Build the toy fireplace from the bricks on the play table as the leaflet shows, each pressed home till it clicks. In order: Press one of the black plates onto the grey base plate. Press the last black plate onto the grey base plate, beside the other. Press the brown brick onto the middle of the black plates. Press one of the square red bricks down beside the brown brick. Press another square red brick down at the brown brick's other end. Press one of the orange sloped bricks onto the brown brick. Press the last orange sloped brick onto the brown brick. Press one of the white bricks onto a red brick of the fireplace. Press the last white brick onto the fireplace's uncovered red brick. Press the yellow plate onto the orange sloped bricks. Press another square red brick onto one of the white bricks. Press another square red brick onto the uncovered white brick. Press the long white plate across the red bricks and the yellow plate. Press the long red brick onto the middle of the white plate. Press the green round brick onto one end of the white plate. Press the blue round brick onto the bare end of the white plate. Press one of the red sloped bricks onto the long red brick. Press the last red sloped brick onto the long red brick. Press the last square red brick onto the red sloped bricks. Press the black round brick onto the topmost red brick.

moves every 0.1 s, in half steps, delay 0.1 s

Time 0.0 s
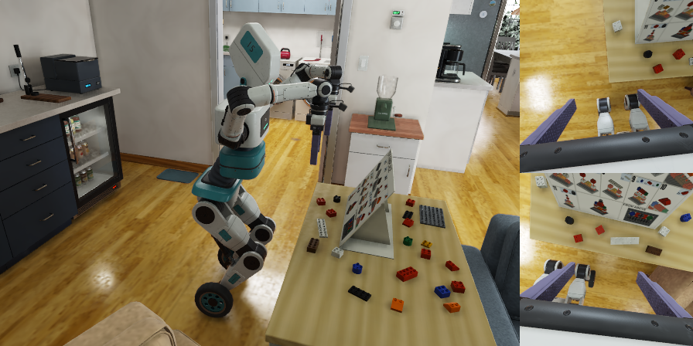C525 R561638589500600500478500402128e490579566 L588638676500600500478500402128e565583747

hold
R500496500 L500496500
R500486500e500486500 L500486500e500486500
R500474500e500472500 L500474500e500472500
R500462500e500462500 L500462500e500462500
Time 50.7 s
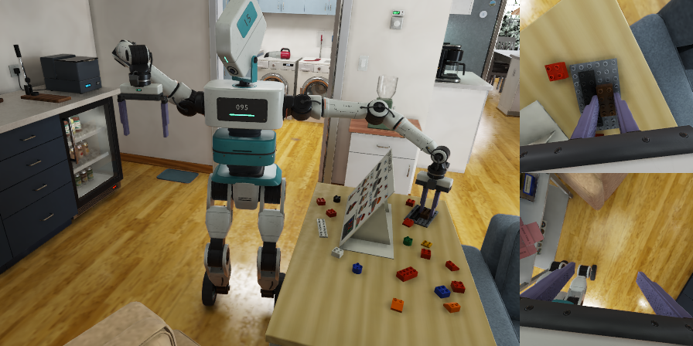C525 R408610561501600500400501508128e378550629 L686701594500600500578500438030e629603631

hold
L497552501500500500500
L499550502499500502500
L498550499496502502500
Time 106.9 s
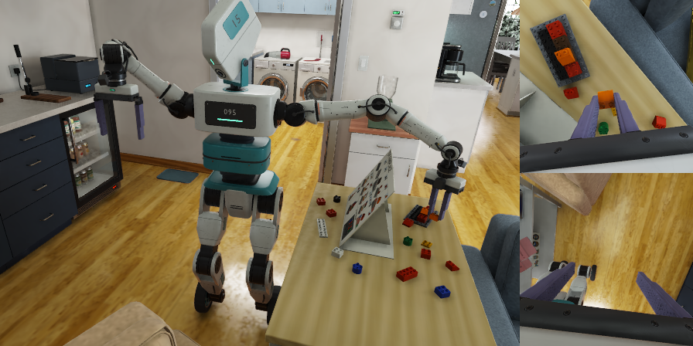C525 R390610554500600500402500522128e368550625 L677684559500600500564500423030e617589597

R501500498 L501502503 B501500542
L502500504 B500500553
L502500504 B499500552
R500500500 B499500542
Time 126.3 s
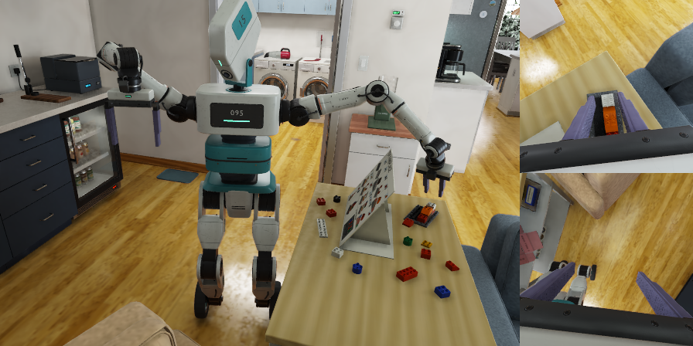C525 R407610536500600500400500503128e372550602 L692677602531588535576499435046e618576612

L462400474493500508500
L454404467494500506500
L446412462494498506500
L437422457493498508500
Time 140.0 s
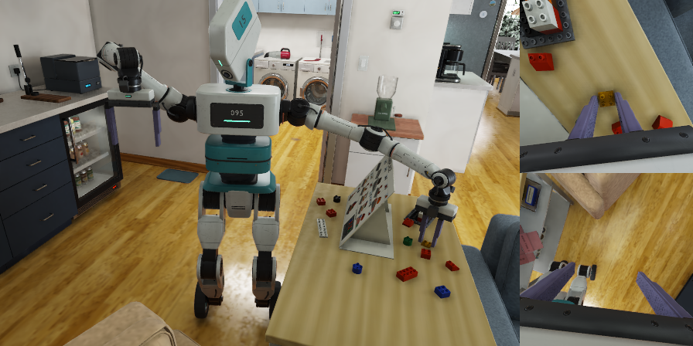C525 R407610536500600500400500503128e372550602 L666703544500600500575500434025e618620599

L500500500500500500500
hold
hold
hold
L504474509
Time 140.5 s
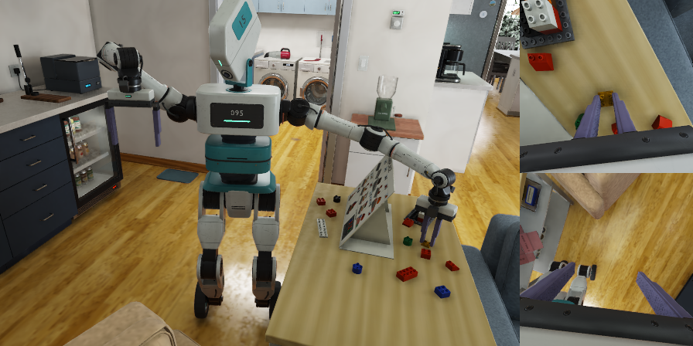C525 R407610536500600500400500503128e372550602 L666703544500600500575500434025e618620599

L510450525
L521442555
L528448580
L534460594499498502500
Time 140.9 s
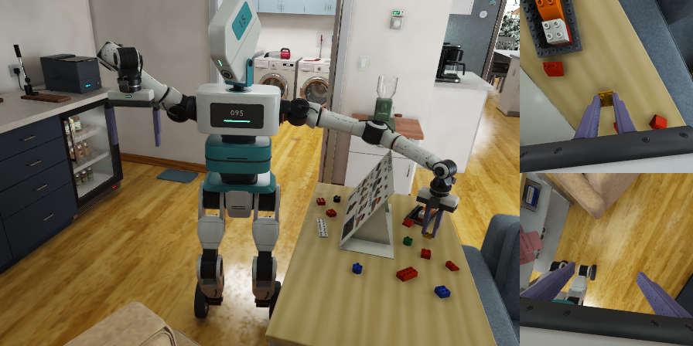C525 R407610536500600500400500503128e372550602 L669695550501600500575499434025e621614606

L537472597
L537480597
L537484600
L537490600502498501500e498466527
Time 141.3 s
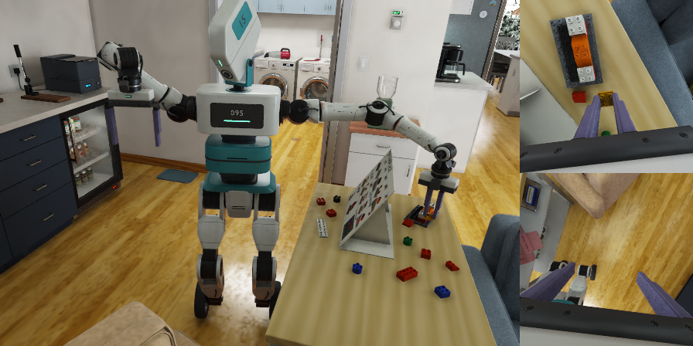C525 R407610536500600500400500503128e372550602 L677688571500600499575499434025e623598618

L536494595
L527506570
L519514549
L507514523
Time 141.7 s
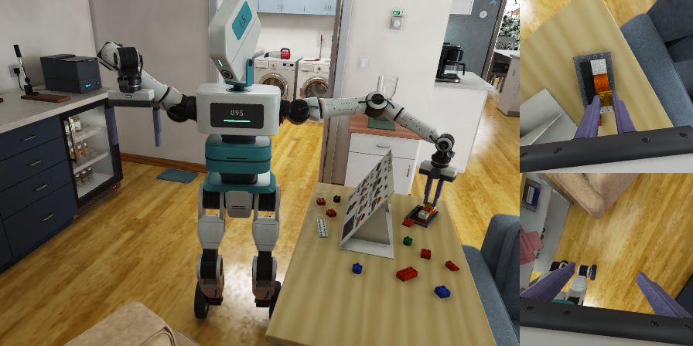C525 R407610537500600500400500503128e372550602 L685688591500600500576500435025e623593623

L502506508
hold
hold
hold
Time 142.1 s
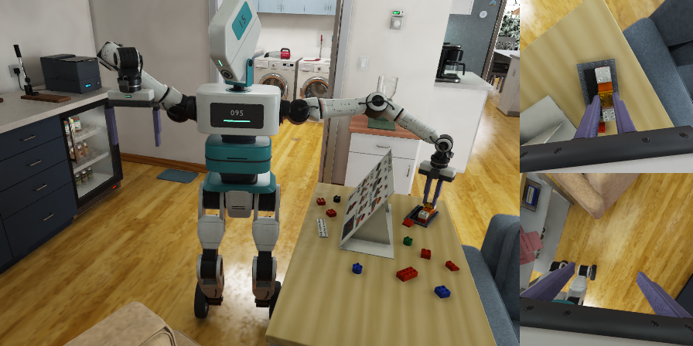C525 R407610536500600500400500503128e372550602 L686689594500600500576500435025e623593623

hold
L498500499
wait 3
L500508500
L502514501
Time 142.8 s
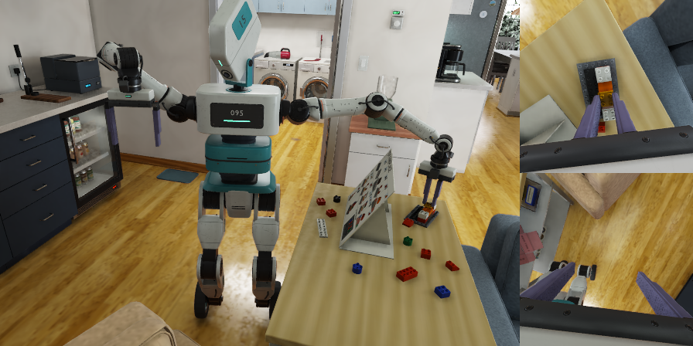C525 R407610536500600500400500503128e372550602 L686689593500600500576500435025e623593623

L500514500
L500510500
L500506500
hold
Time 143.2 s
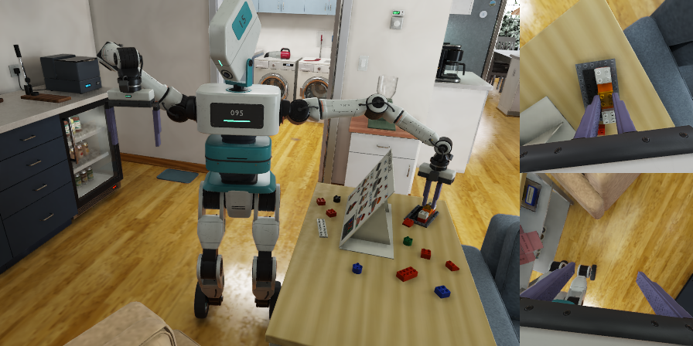C525 R407610536500600500400500503128e372550602 L686691593500600500576500435025e623595622

hold
L500516500
L500530500
L500536500
L500536500503500499500
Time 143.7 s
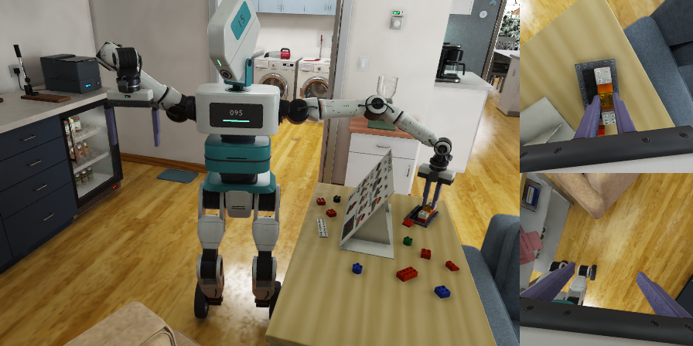C525 R407610537500600500400500503128e372550602 L686692593500600499576499435025e623596622

L500536500
L500534500
L500518500
L500504500
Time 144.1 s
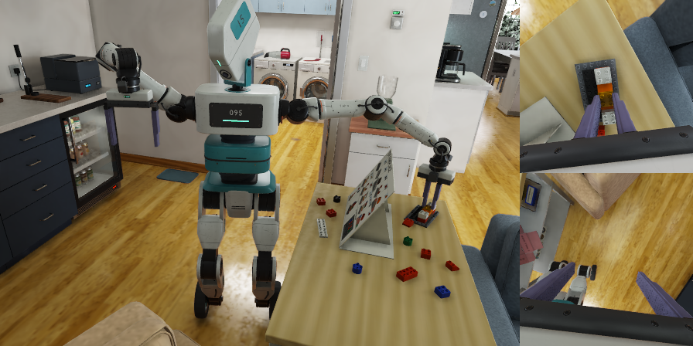C525 R406610537500600500400500503128e372550602 L686692593501600500576499435025e623596622

L500500500
hold
hold
L500500500500500500522
hold
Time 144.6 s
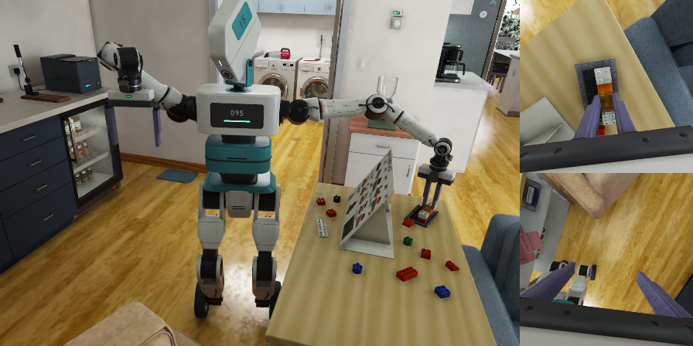C525 R407610536500600500400500503128e372550602 L686692593500600500576500435025e623595622

hold
hold
hold
hold
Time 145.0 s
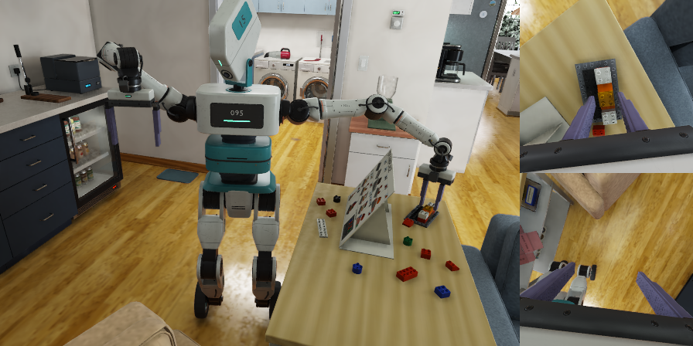C525 R407610536500600500400500503128e372550602 L686692593500600500576500435047e623595622

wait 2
L499474497500508500500
L498448492500518500500
L498446476500526500500
L495466455500532500494
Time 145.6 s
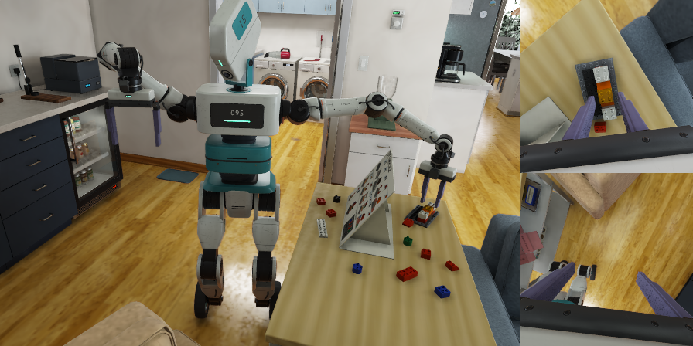C525 R407610536500600500400500503128e372550602 L686685592501600500570500429047e623591623

L491506441500536500500
L488538434500536500500
L481540427500536500500
L472524422500536500500
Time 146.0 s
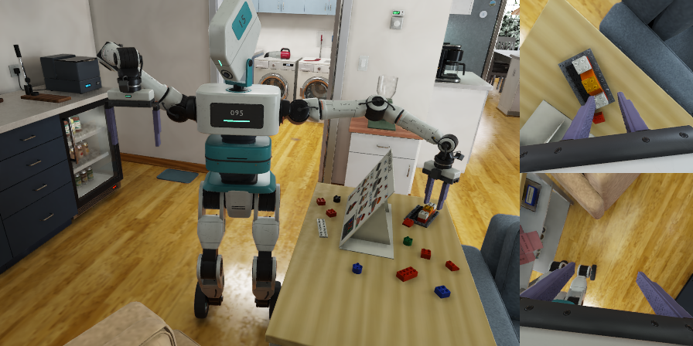C525 R407610536500600500400500503128e372550602 L684686581500600500551500414041e623597620

L466510421500536500500
L465504420500536500500
L463502422500536500500
L463500422500536500500
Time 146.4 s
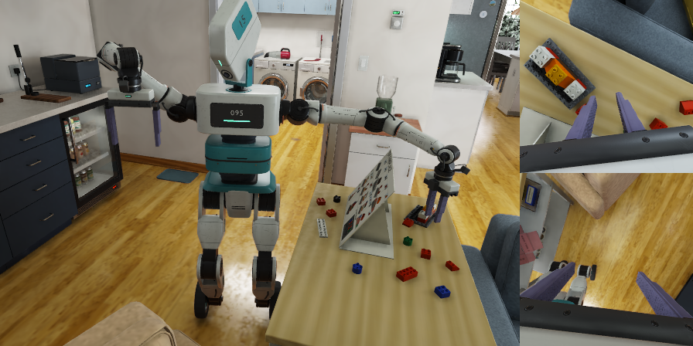C525 R407610536500600500400500503128e372550602 L677690564500600501526500403041e623606613

L462498421498536499500
L462498421500536500500
L462498423500536500500
L461502422500536500500
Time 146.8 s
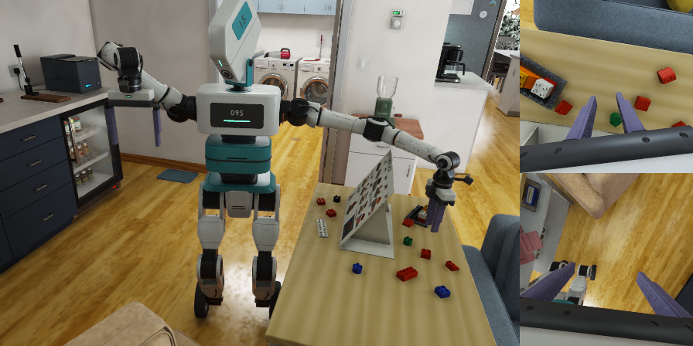C525 R407610537500600500400500503128e372550602 L667689544500600500494500400041e619615600

L463512426500536500500
L465524430500534500500
L476534450500528500500
L487536471498520499500
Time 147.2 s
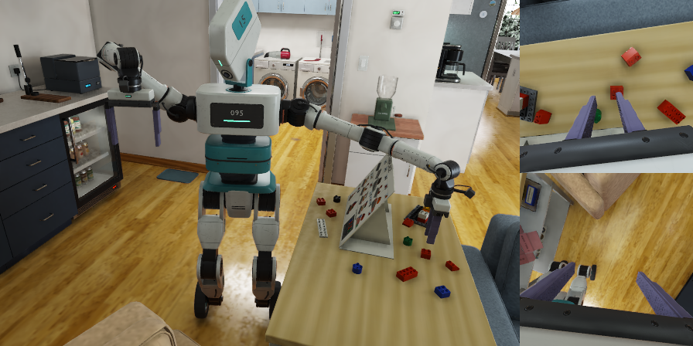C525 R407610536500600500400500503128e372550602 L660692530500600501471501404041e614618589

L496522488498512499500
L499508497
hold
hold
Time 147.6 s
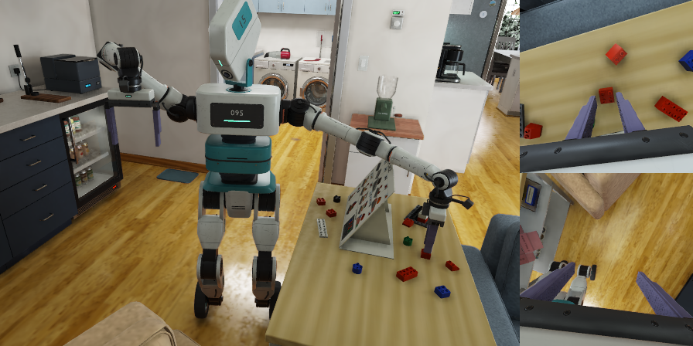C525 R407610536500600500400500503128e372550602 L658697526500600500461500408041e611620584

L500510500
L501518498500500500495
L499518497
L500512500
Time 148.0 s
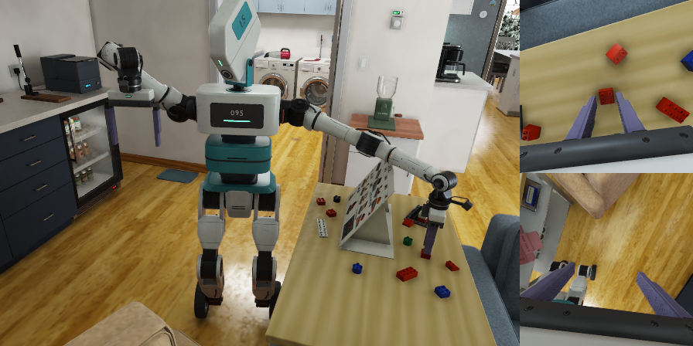C525 R407610536500600500400500503128e372550602 L658699526500600500461500408041e610621583

hold
hold
hold
L500500500500498500464
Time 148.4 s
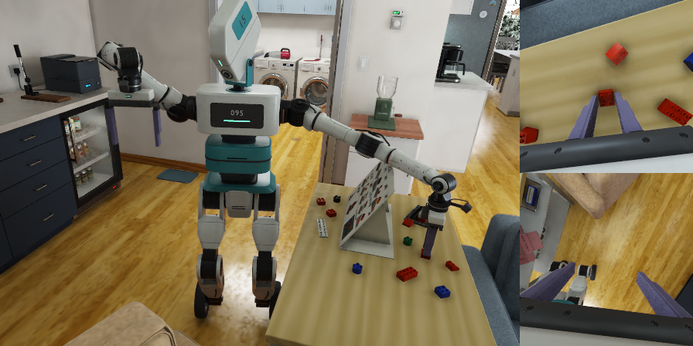C525 R407610536500600500400500503128e372550602 L658700526500600500461500408036e610621583

hold
hold
hold
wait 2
L504482512500492500500
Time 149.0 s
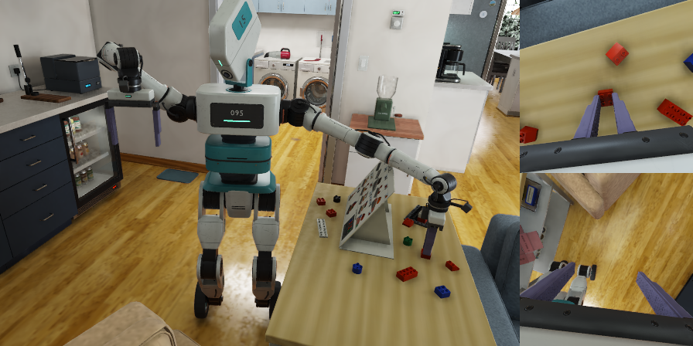C525 R407610536500600500400500503128e372550602 L658700526500600500462500407025e610621583

L509464527500482500500
L513462541499474502500
L515470549499468502500
L517476553500464500500
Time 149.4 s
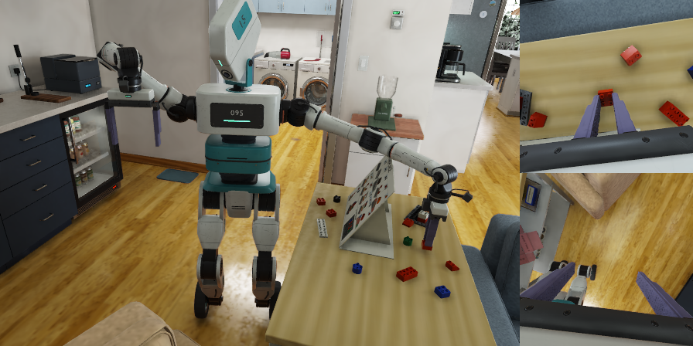C525 R407610536500600500400500503128e372550602 L661693534501600500480500402025e617618595

L518480555502464501500
L518482558501466503500
L518484558499466502500
L518486558500466500500
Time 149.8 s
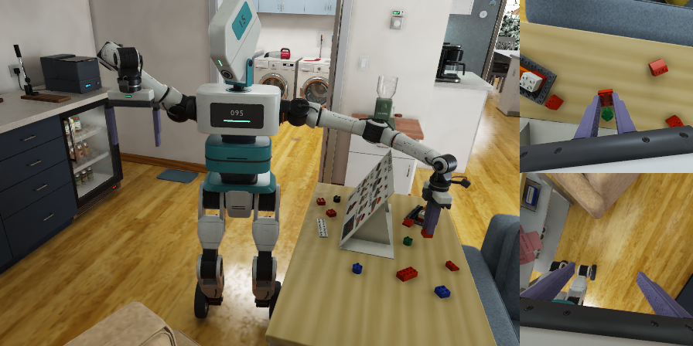C525 R407610536500600500400500503128e372550602 L665689545500600500504500400025e620614604

L518486558500466500500
L520488559500466500500
L520488559500464500500
L518488558499464502500
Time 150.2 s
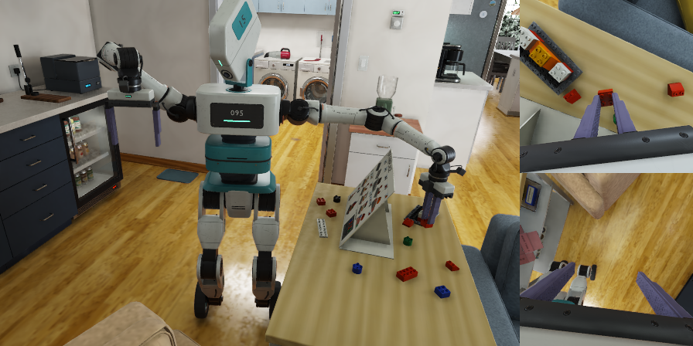C525 R407610536500600500400500503128e372550602 L670686559501600500533500406025e623601616

L520490559499466502500
L520492559502466501500
L520492559502466501500
L519494561500466500500e497472524
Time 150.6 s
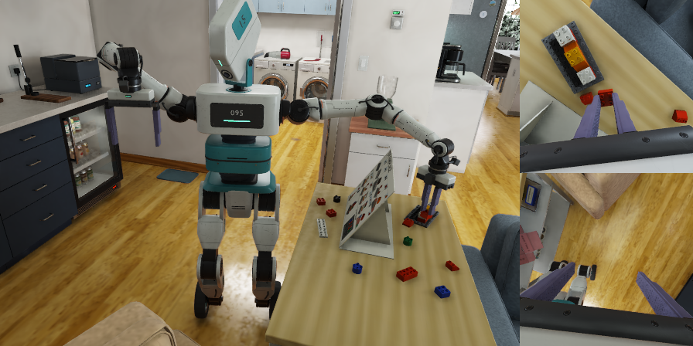C525 R407610536500600500400500503128e372550602 L673684571500600500554500416025e623594620

L518498558501466498500
L516506550500470500500
L514512539500474500500
L508508521
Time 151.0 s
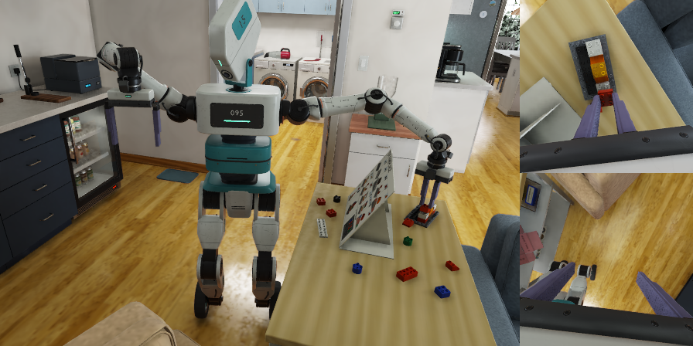C525 R407610536500600500400500503128e372550602 L677685583500600500573500432025e622589625

L502504508502496501500
hold
hold
L498506499
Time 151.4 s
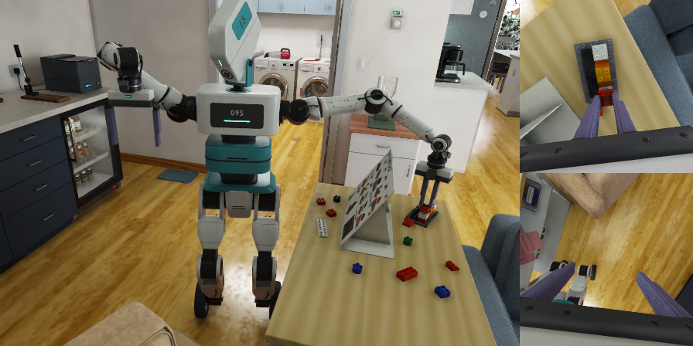C525 R407610536500600500400500503128e372550602 L678686584500600500576500435025e622589625

L498514499
L500516500
L500512500
hold
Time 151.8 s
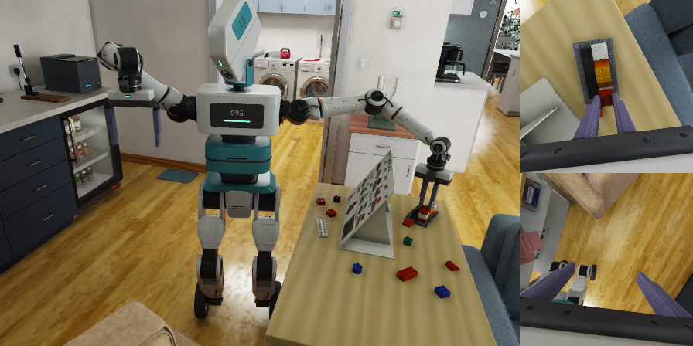C525 R407610536500600500400500503128e372550602 L678688584500600500576500435025e622590624

hold
L500504500500500500500
hold
L500506500
L500518500
L500530500
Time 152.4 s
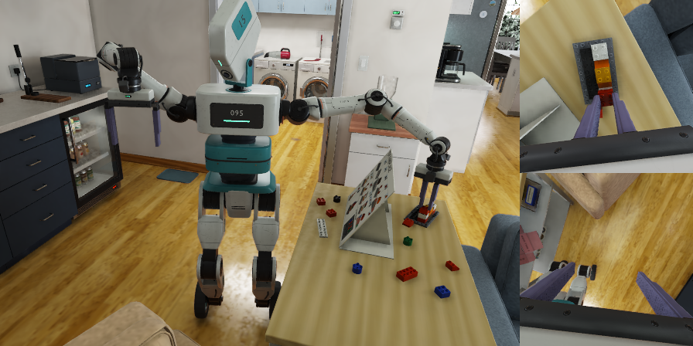C525 R407610536500600500400500503128e372550602 L678688584500600500576500435025e622590624

L500536500
L500534500
L498536499
L498532499
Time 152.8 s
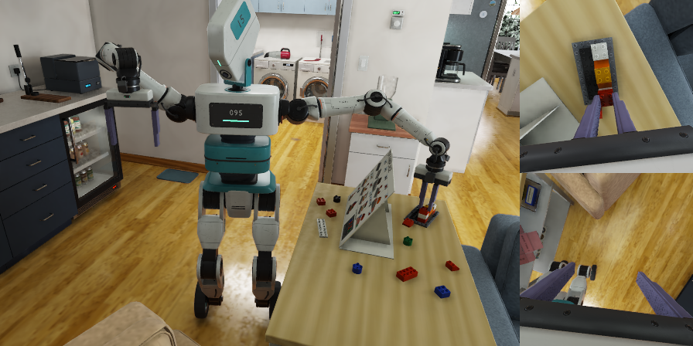C525 R406610537500600500400500503128e372550602 L678689584500600499576499435025e623591624

L500518500
L500504500
L500500500
hold
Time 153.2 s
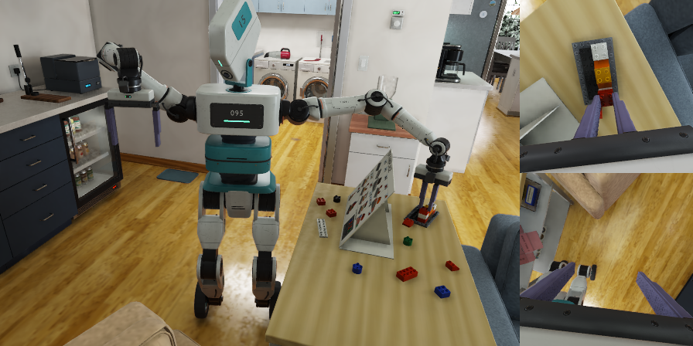C525 R407610536500600500400500503128e372551602 L678689584500600500576500435025e622590624

hold
hold
L498500499500500500522
hold
hold
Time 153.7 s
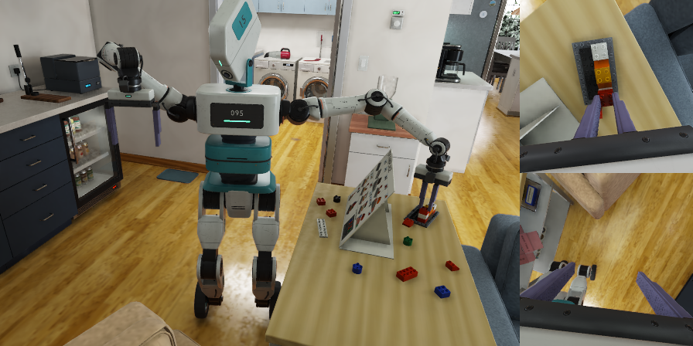C525 R407610536500600500400500503128e372550602 L678689584500600500576500435026e622590624

hold
hold
hold
L498468499502496501500
L496434500503490499500
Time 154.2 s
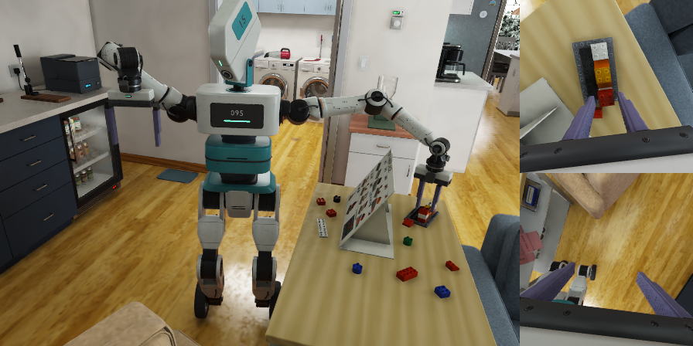C525 R407610536500600500400500503128e372550602 L678689584500600500576500435047e622590624

L493410503504486500500
L488400504505482503500
L482396503505480503500
L476398504506480501500
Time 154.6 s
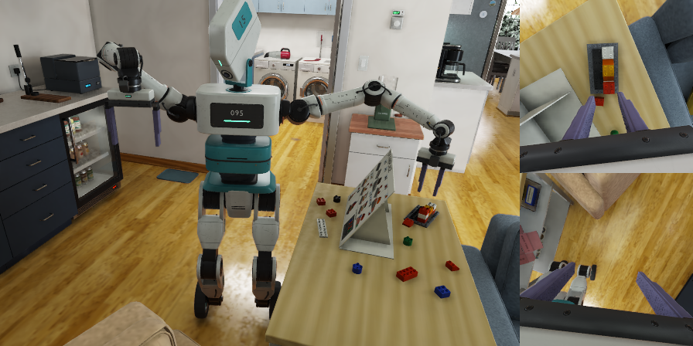C525 R407610536500600500400500503128e372550602 L675665585499600504584503446047e619579628

L467400504506480501500
L457404505505480503500
L446410507507480504500
L435418507508480502500
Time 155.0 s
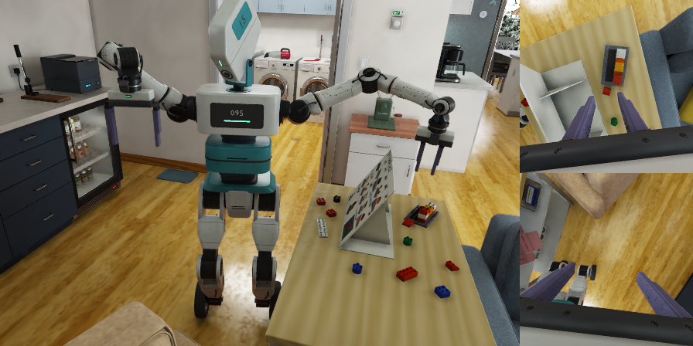C525 R407610536500600500400500503128e372550602 L668646586498600507591505458047e616569631

L422432509506482501500
L410446509506482501500
L402462511506480501500
L396478509505480503500e466472540
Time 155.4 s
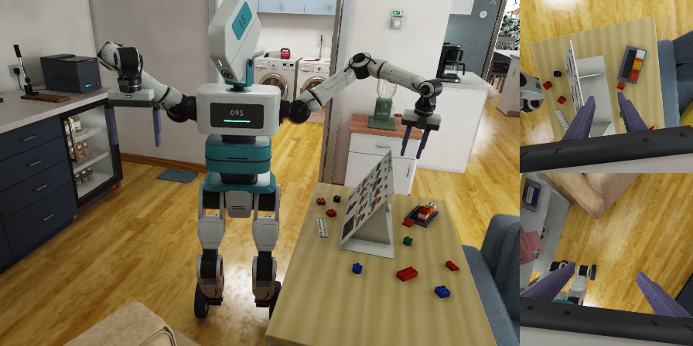C525 R407610537500600500400500503128e372550602 L650632588496599512596507472047e607557636

L393492510505480503500e483500551
L395502511508480502500e498522553
L395514511508480502500e510536546
L396526509506480501500e511534535
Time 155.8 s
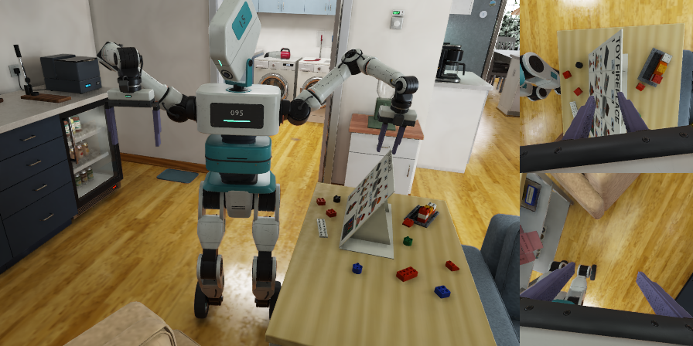C525 R407610537500600500400500503128e372550602 L627631590494598517599508488047e602554647

L400538507506480501500e513532524
L404550507506480501500e511522509
L413562508506482501500
L421572506507482500500
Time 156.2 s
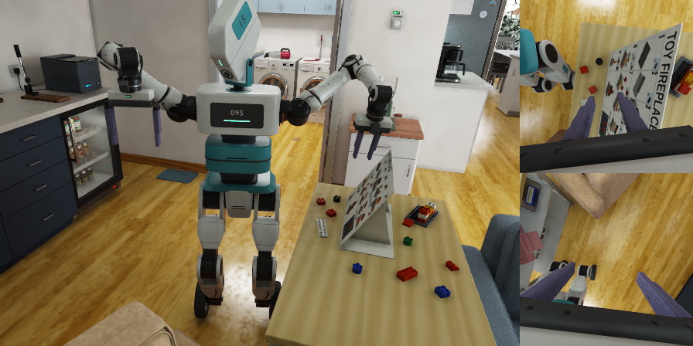C525 R407610536500600500400500503128e372550602 L605640592492598520600507503047e604560652

L431582505507480500500
L443590505507480500500
L455596505507480500500
L465600504507480500500e531520437
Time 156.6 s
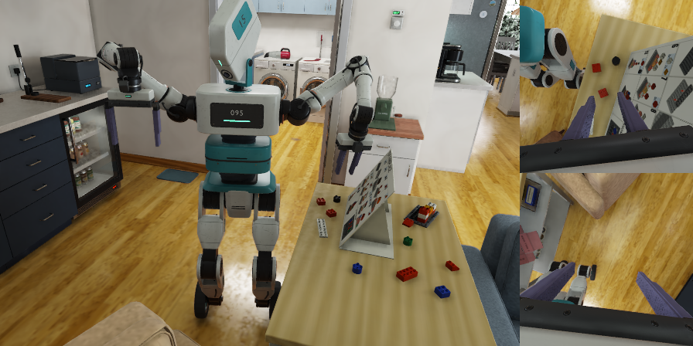C525 R407610536500600500400500503128e372550602 L591658594490596525598506518047e607561646

L473602502505482499500e533528434
L480602502507482497500
L487598502507482497500
L493592500507482497500
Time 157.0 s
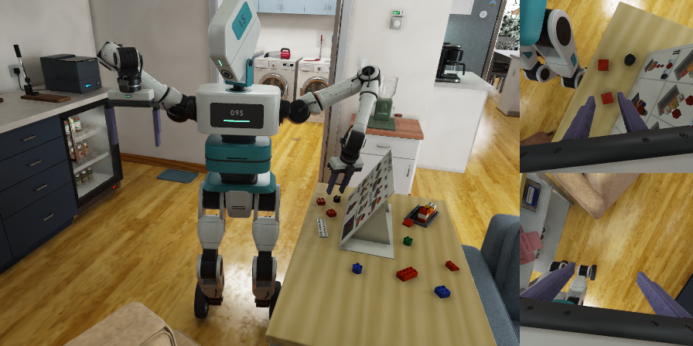C525 R407610536500600500400500503128e372550602 L586681595487595530595503532047e615568631

L496574500504486498500
L497550501502492497500
L499524502
hold
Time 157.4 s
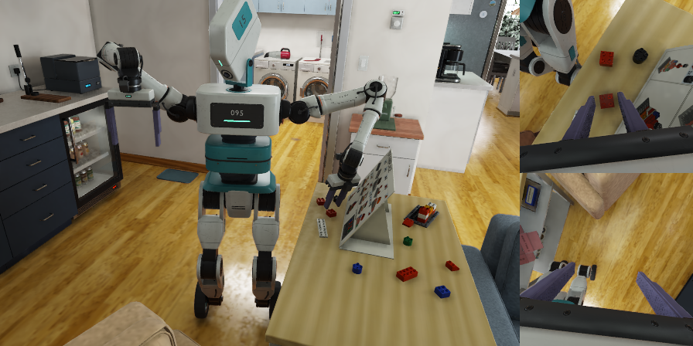C525 R407610536500600500400500503128e372550602 L585695595486594532591500540047e620581623

hold
hold
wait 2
L501498498
hold
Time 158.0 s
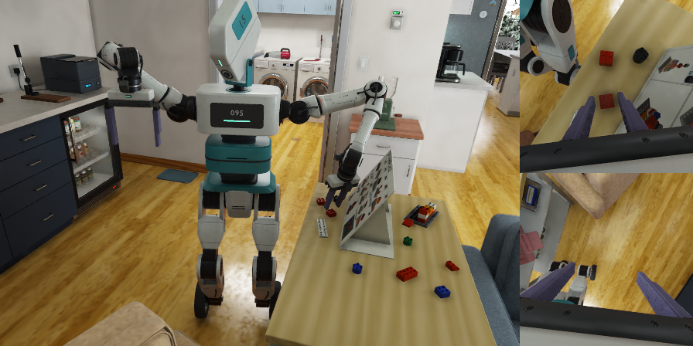C525 R407610536500600500400500503128e372550602 L585695595487594531592500540047e620581622

hold
hold
L500520500500498500500
L498540499500498500491
L498538499
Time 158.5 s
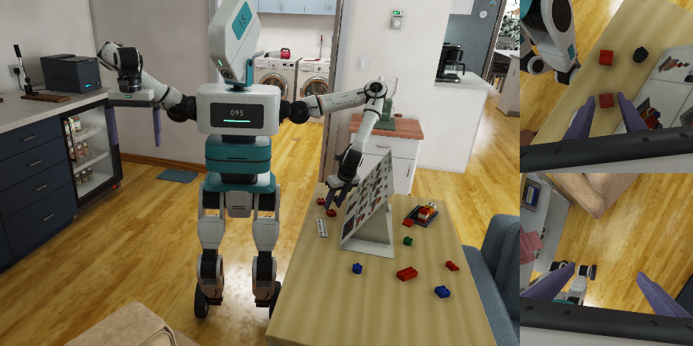C525 R407610536500600500400500503128e372550602 L585698595486594531591500541047e621585621

L500524500
L500512500
hold
hold
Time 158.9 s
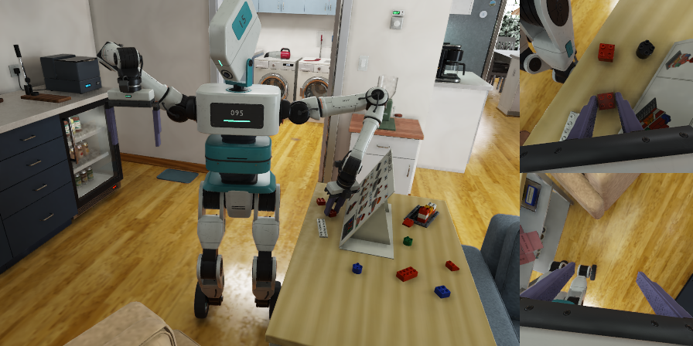C525 R407610536500600500400500503128e372550602 L585703595486594531591500541038e622588620

L500498500500500500462
hold
L500500500
hold
